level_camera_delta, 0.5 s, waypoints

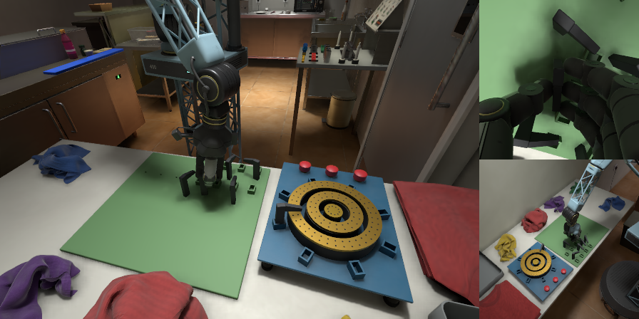R -103 450 524, -18 98 1, -7 -3 100, 8, tips 0 -18 176, 30 13 179, 0 13 178, -30 11 179. Camera 533, -2 60 80, 100 3 0

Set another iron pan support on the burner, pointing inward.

R500490500500500500492t500514494i500491496m500493498r500490496
